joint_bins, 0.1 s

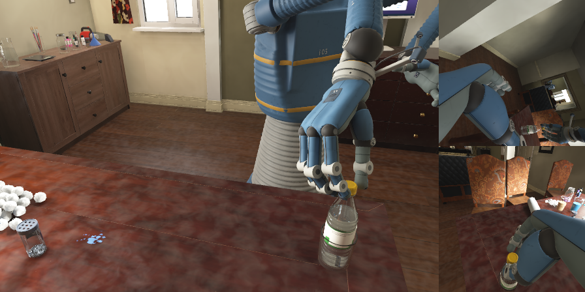R joints 114 -12 -50 75 34 -25 68, 868 -632 1000, 43 0 -90, 0 -100 0, 34, tips 26 44 198, 37 106 200, 7 103 199, -22 101 194. L joints 119 33 18 136 -48 65 72, 574 54 1041, 22 -97 4, -94 -20 29, 154, tips 26 17 196, 37 -167 199, 7 -168 200, -22 -169 194. Torso joints 244. Camera 1212 -1118 1381, -78 41 -47, 48 88 -2

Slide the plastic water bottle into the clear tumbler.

131 128 128 129 127 127 127 120 128 122 128 128 133 128 128 128 128 128 127 128 128 128 128 128 128 128 128 255 128 128 128 128 128 128 128 128 128 128 128 128 128
